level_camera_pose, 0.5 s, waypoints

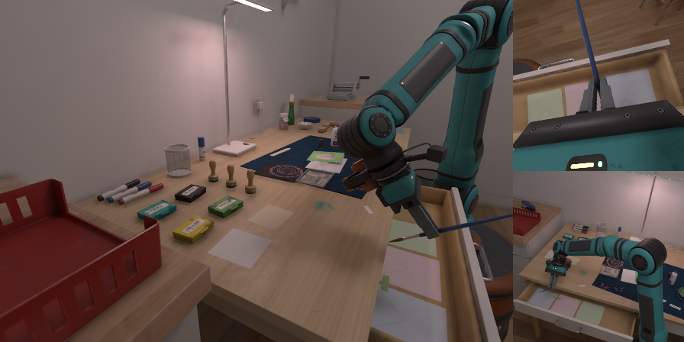R 335 290 434, 56 77 -32, -50 0 -87, 8. Camera 352, 0 37 93, 100 0 0
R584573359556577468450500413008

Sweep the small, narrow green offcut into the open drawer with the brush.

R584570358556576467450500413000
